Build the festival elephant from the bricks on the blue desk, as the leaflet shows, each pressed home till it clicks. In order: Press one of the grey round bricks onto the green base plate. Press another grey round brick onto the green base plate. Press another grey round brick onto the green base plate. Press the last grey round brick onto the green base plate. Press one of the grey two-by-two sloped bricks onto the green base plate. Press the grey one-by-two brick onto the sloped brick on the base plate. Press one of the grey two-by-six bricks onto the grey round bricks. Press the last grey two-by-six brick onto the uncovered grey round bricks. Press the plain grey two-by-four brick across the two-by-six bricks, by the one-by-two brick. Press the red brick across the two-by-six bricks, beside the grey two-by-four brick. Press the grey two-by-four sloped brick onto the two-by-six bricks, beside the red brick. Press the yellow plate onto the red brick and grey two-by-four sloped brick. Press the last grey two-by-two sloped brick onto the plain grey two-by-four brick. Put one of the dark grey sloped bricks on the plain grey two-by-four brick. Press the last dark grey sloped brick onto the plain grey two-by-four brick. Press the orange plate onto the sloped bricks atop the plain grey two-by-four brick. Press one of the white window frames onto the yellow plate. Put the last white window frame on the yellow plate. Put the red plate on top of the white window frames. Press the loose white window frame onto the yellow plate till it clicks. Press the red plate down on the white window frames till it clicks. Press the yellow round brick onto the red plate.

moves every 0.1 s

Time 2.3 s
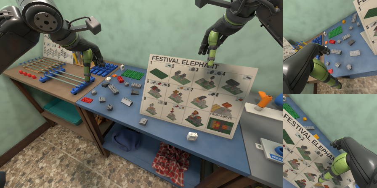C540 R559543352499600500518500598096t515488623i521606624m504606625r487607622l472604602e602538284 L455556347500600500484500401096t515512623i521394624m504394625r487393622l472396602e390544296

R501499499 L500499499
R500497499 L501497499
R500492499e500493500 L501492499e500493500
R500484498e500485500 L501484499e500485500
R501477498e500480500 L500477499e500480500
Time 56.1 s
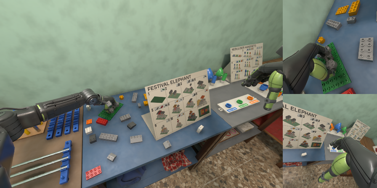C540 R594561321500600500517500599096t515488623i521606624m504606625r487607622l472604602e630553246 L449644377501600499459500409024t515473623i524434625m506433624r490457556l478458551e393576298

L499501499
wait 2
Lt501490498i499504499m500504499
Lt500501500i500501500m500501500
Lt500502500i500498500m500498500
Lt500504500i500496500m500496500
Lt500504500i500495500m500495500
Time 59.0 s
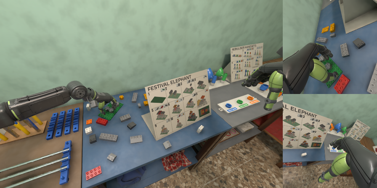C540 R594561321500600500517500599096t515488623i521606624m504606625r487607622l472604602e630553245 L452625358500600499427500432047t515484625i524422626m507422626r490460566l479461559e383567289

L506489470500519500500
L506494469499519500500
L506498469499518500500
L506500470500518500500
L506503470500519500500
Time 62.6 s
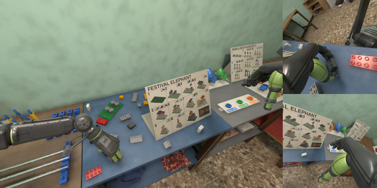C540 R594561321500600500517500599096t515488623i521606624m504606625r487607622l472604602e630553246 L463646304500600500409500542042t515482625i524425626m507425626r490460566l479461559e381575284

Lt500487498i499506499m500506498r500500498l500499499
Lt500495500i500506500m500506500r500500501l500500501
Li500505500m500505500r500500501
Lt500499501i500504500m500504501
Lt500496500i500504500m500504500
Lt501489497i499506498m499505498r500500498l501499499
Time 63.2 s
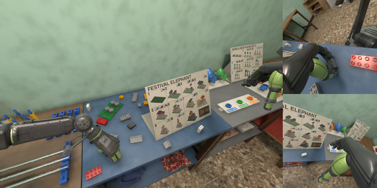C540 R594561321500600500517500599096t515488623i521606624m504606625r487607622l472604602e630553246 L463646304500600500409500542029t515475625i524432626m507432626r490460566l478461560e381575284

L500498499t502479493i499510497m499509496r500500497l501500497
L500489499t502478493i499510497m499510496r500500497l501500497
L499480500500499500500i499511498r500500497l501500497
L497475504500494500500t501480495r500500497l501500497
L495476507500488500500t501481494r500500497
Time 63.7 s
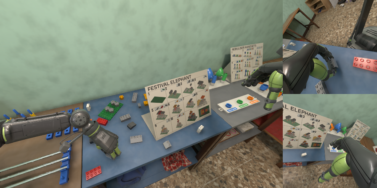C540 R594561321500600500517500599096t515488623i521606624m504606625r487607622l472604602e630553246 L462638305500600500407500537026t515474624i524432626m506432625r490460561l479461555e379572282

L493481509500484500500t501482495i499510497m500509497r500500497l500500498
L492488510500482499500t501484496i499509498m500508498r500499497l500500498
L492493511500482499500t501485496i499508498m500507498l500500498
L492495511500482500500t501486496r500499498l500499498
L492495511500482500500t501487497i499507498m500506498
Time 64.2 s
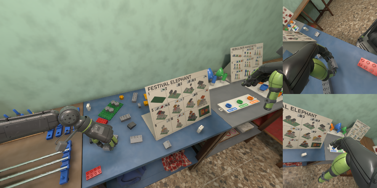C540 R594561321500600500517500599096t515488623i521606624m504606625r487607622l472604602e630553246 L458633311500600500400500505027t515474624i524433626m506432625r490459558l479460552e375567276

L492496511500481500500r500499498
L492496511500481500500l500499499
L492496511500482500500r499499499
L492496511501482500500
L492496511501481500500
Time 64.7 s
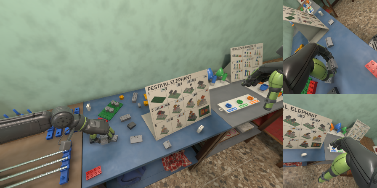C540 R594561321500600500517500599096t515488623i521606624m504606625r487607622l472604602e630553246 L454632318500600500405500470027t515474624i523433625m506432625r490458556l478459551e372565271

L492496510500481500500r500498499l500499500
L492496511500482500500
L493496511500482500500
L493496511500481500500
L492496511500481500500
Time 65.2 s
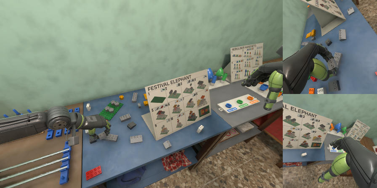C540 R594561321500600500517500599096t515488623i521606624m504606625r487607622l472604602e630553246 L450630324500600500421500439027t515474624i523433625m506432625r490457555l478458551e371563268

L492496511500482500500
L492496511500482500500
L493497510500481500500
L493496510501481500500
L493496510501483500500e501498504
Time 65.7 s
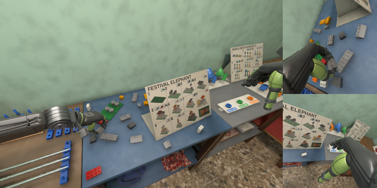C540 R594561321500600500517500599096t515488623i521606624m504606625r487607622l472604602e630553246 L446629330500600500446500416027t515474624i523433625m506432625r490457555l478458551e371563268

L494497508500486500500
L495497507500489500500
L497499503500493500500
L499499500
hold
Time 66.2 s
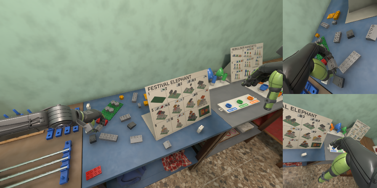C540 R594561321500600500517500599096t515488623i521606624m504606625r487607622l472604602e630553246 L445628333500600500458500409027t515474624i523433625m506432625r490457555l478458551e372563270

hold
B501499500
B506492500
B513480501
B520470501
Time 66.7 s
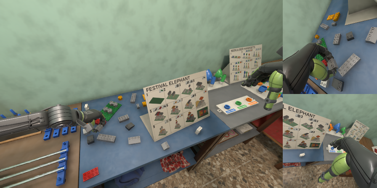C540 R594560321500600500517500599096t515488623i521606624m504606625r487607622l472604602e631553246 L446628333501600500458501409027t515474624i523433625m506432625r490457555l478458551e373563270

B521469501
B517476500
hold
hold
L490499495500500499500
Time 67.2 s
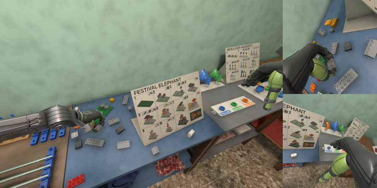C540 R592560320500600500517500599096t515488623i521606624m504606625r487607622l472604602e629553245 L443628332500600500458500409027t515474624i523433625m506432625r490457555l478458551e370563268

L496499498
hold
hold
hold
hold
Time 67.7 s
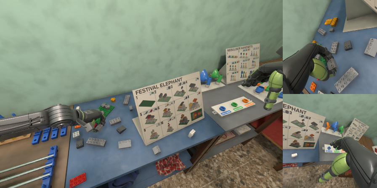C540 R594561321499600500517500599096t515488623i521606624m504606625r487607622l472604602e629553245 L444628333500600500458499409027t515474624i523433625m506432625r490457555l478458551e371563270

L498499498
hold
L499499500500499500500
L499500503500495500500
L497500505500491500500
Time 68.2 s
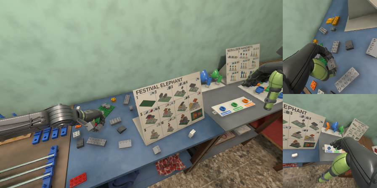C540 R594561321500600500517500599096t515488623i521606624m504606625r487607622l472604602e630553246 L444628334500600500462500407027t515474624i523433625m506432625r490457555l478458551e372563271

L495500507500487500500
L493500509500484500500
L492500510500482500500
L493500510500482500500
L493500511501482500500
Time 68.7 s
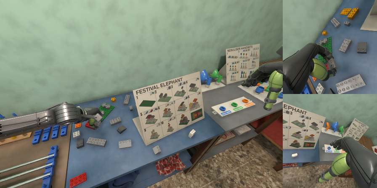C540 R594561321500600500517500599096t515488623i521606624m504606625r487607622l472604602e630553246 L441629339500600499492499400027t515474624i523433625m506432625r490457555l478458551e374566274

L493500511501482500500
L492501510500482500500
L492501510500482500500
L492501510500481500500
R500499499 L493500510500482500500
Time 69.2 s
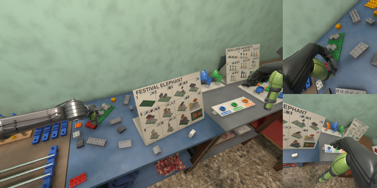C540 R594561321500600500517500599096t515488623i521606624m504606625r487607622l472604602e630553246 L436630346501600500526500404027t515474624i523433625m506432625r490457555l478458551e378569280

L493500510500482501500
L493500510500482501500
L493501510500482500500e511503515
L492501510500482500500
L492500511500482500500
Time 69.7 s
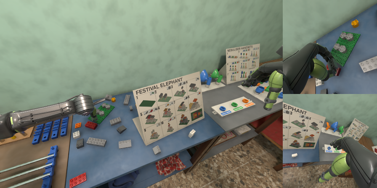C540 R594561321500600500517500599096t515488623i521606624m504606625r487607622l472604602e630553246 L432630352500600500557500418027t515474624i523433625m506432625r490457555l478458551e383572287

L493500510500482500500
L493501510500481500500
L492502510500482500500
L492504511500482501500
L493506510500482501500
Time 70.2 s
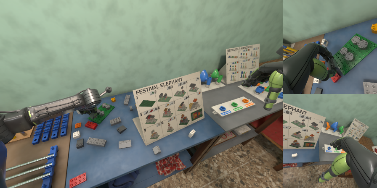C540 R594561321500600500517500599096t515488623i521606624m504606625r487607622l472604602e630553246 L428632358500600500581500442027t515474624i523433625m506432625r490457555l478458551e389576294

L494511509500484500500
L494514507500487500500
L496516504500491500500
L498515502501495500500
L499509500
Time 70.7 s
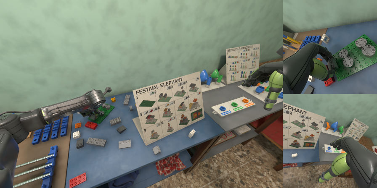C540 R594561321500600500517500599096t515488623i521606624m504606625r487607622l472604602e630553245 L426640361500600500590500457027t515474624i523433625m506432625r490457555l478458551e394580297

hold
hold
L500500502499500501500
L499501504499500502500
L500504503
L500506500
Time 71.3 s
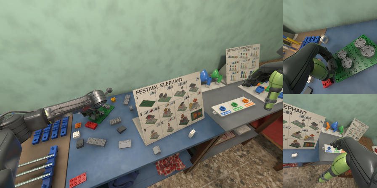C540 R594561321500600500517500599096t515488623i521606624m504606625r487607622l472604602e630553245 L426641362498600499590501457027t515474624i523433625m506432625r490457555l478458551e396581298

L500505499e502500502
L499503499e501498502
L499502499
L500503499
L500502499
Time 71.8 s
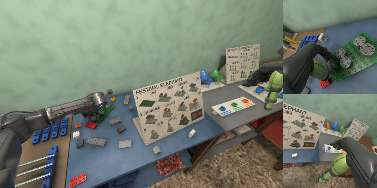C540 R594561321500600500517500599096t515488623i521606624m504606625r487607622l472604602e630553245 L426644362498600499590501457027t515474624i523433625m506432625r490457555l478458551e396581299

L500502499
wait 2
Lt501490498i500505499m500505498
Lt500497500i500502500m500502500
Lt500501500i500499500m500499500
Lt500503500i500497500m500497500
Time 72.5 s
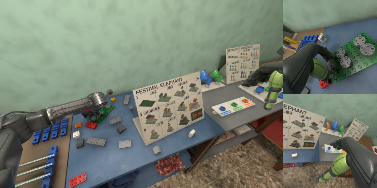C540 R594561321500600500517500599096t515488623i521606624m504606625r487607622l472604602e630553246 L426644362498600500590501457030t515476625i524432625m506431625r490457555l478458551e396581299

Lt500505500i500495500m500495500
Lt500506500i500494500m500494500r500502504l501502502
Lt500506500m500496500l500501503
Li500498500r500502507l501502506
L500498499t501500500r500500504l500500504
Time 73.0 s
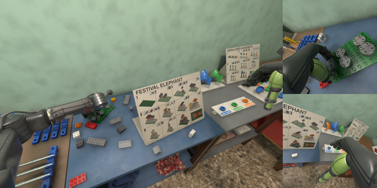C540 R594561321500600500517500599096t515488623i521606624m504606625r487607622l472604602e630553245 L426645362498600499590501457042t515482624i524426625m507426625r490459561l478460556e396581299

L500494499r500500502l500500502
L500488499t500499500r500500502l500500502
L499483499
L498482500r500500502
L492488503r500500502l501500501
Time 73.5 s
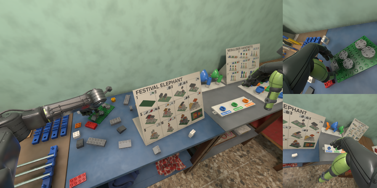C540 R594561321500600500517500599096t515488623i521606624m504606625r487607622l472604602e630553245 L426638362498600500590501457041t515481624i524426625m507426625r490459564l478460558e395579299

L486496505500500499500
L483501506r500501501
L485502505501500499500l500501501
L491503502501500499500
L497505500
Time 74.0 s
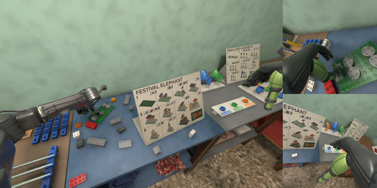C540 R594561321500600500517500599096t515488623i521606624m504606625r487607622l472604602e630553245 L419639365500600500590500457041t515481624i524426625m507426625r490460566l479461560e393578297

L500508499
L501510499
L500512498
L499515498
L499516498t502501501
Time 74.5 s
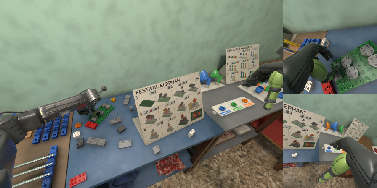C540 R594561321499600500517500599096t515488623i521606624m504606625r487607622l472604602e629553247 L419641366502600501590499457040t513480623i524426625m507426625r490460566l479461560e393580298

L499517498t503501501
hold
Lt504502502
L498510498t505502502
L499503498
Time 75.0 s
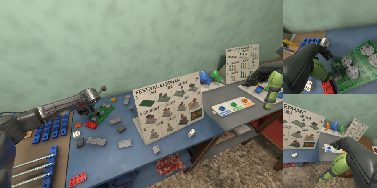C540 R593561321500600500517500599096t515488623i521606624m504606625r487607622l472604602e629553247 L419641366502600500590498457040t514481624i524426625m507426625r490460566l479461560e393580297

L499495498t505502501e500495502
L500489499
L500488499t501500500
Lt498499499
Lt497499499
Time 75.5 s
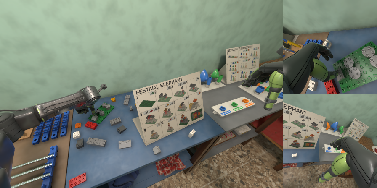C540 R594561321500600500517500599096t515488623i521606624m504606625r487607622l472604602e630553245 L419638365500600500590500457040t517481625i524426625m507426625r490460566l479461560e392578297

L500499499
L500498499t499496500i500504500m500504500
L500490499t500493499i500504499m500503499l500500499
L500478499t500496500i500504500m500504500l500499500
L500466498500501500500t500493498i500504499m500503499r500500499l500500499
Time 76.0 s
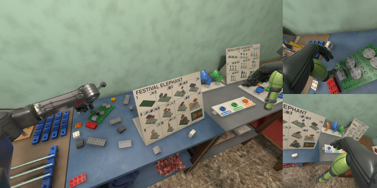C540 R594561321500600500517500599096t515488623i521606624m504606625r487607622l472604602e630553245 L419632365500600500590500457031t515476624i524430625m507429625r490460566l478461559e392576296

L501457497t500501501i500501501m500501501r500500501l501500500
L502452496500502500500t500495500i500502500m500502500r500500499
L502448496500502500500t500503501i500499500m500499501r500500501e497481502
L501447496500502500500i500499500e498478503
L502446496500503500500
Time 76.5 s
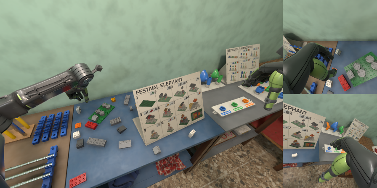C540 R594561321500600500517500599096t515488623i521606624m504606625r487607622l472604602e630553245 L420605363500600501589500454030t515475624i524430625m507430625r490460566l479461559e390567297

L502447496499503500500e501479504
L502447495499503500500e501470504
Re500501500 L502446495500502500500e501464502
L502446495500502500500e502460500
L502447495500503500500e503459498
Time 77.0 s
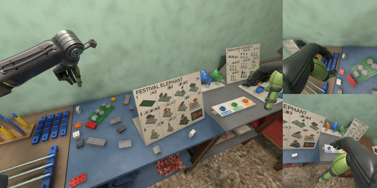C540 R594560321500600500517500599096t515488623i521606624m504606625r487607622l472604602e630552245 L421577361500600500586500450031t515476624i524430625m507430625r490460566l479461559e390550298

L502449496e504460496
L501457497500502500500e505465496
L501468497e504475496
L501482498500501500500e503486498
L500493499
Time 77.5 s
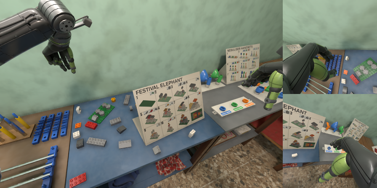C540 R594561321500600500517500599096t515488623i521606624m504606625r487607622l472604602e630553246 L422561360500600499585500447031t515476624i524430625m507430625r490460566l479461559e392535296

L499499499
hold
B500500499
B500500494
B500500484
B500500472
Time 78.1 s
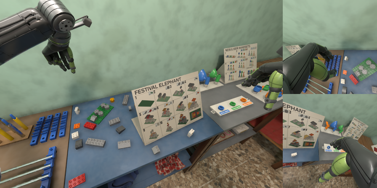C540 R594561321500600500517500599096t515488623i521606624m504606625r487607622l472604602e630553246 L422561360500600500585500447031t515476624i524430625m507430625r490460566l479461559e392535295

B500499461
B500499451
B500499442
B500500434
B500500428
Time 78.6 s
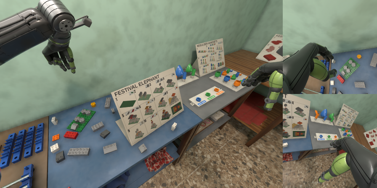C540 R594561321500600500517500599096t515488623i521606624m504606625r487607622l472604602e630553245 L422561360500600500585500447031t515476624i524430625m507430625r490460566l479461559e391535295

B500499424
B500499422
B500499421
B500500421
B500500424
